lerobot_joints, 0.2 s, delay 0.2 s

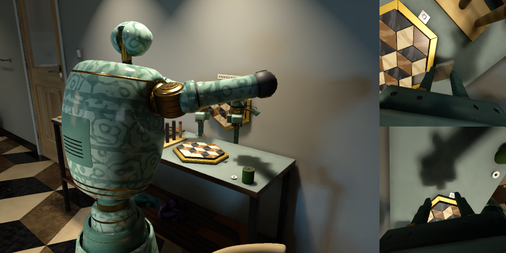R joints 118 48 -117 104 -109 86 88, 512 -253 869, 0 0 -100, -87 -50 -1, 56. L joints 101 3 -104 63 122 -92 26, 579 3 828, 0 0 -100, 87 49 1, 37. Torso joints 235. Base. Camera -583 -883 1305, 74 61 -29, 64 -77 0
{"right_j1.pos": 118.1, "right_j2.pos": 48.1, "right_j3.pos": -117.1, "right_j4.pos": 104.4, "right_j5.pos": -108.5, "right_j6.pos": 85.8, "right_j7.pos": 88.1, "right_grip.pos": 51, "left_j1.pos": 101.1, "left_j2.pos": 3.2, "left_j3.pos": -103.6, "left_j4.pos": 63.4, "left_j5.pos": 121.9, "left_j6.pos": -92.1, "left_j7.pos": 26.4, "left_grip.pos": 34, "t1.pos": 235.0, "forward.pos": 0.0, "left.pos": 0.0, "turn_left.pos": 0.0}

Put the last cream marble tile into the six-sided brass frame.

{"right_j1.pos": 123.3, "right_j2.pos": 57.3, "right_j3.pos": -121.1, "right_j4.pos": 104.8, "right_j5.pos": -108.4, "right_j6.pos": 88.8, "right_j7.pos": 77.4, "right_grip.pos": 51, "left_j1.pos": 99.0, "left_j2.pos": -8.4, "left_j3.pos": -103.4, "left_j4.pos": 54.2, "left_j5.pos": 122.1, "left_j6.pos": -92.3, "left_j7.pos": 30.1, "left_grip.pos": 25, "t1.pos": 238.9, "forward.pos": 0.0, "left.pos": 0.0, "turn_left.pos": 0.0}
